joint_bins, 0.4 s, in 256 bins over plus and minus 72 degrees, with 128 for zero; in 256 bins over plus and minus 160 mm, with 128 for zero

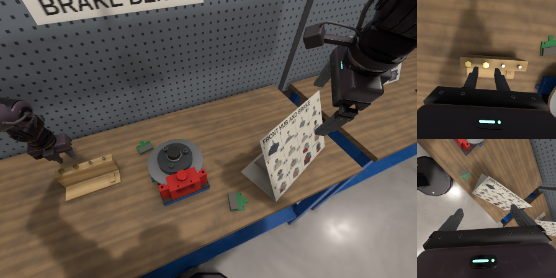R joints 154 52 -123 121 -82 26 -107, 444 -233 522, 29 0 -96, 94 -19 29, 110. L joints 84 60 -110 58 -57 6 -66, 547 539 170, 16 6 -99, 38 -93 0, 37. Torso joints 933. Base. Head 0 50. Camera 132 2 789, 64 0 -77, 0 -100 0

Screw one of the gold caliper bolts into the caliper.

128 128 128 128 128 128 128 255 125 127 128 124 131 129 129 85 128 128 128 128 128 128
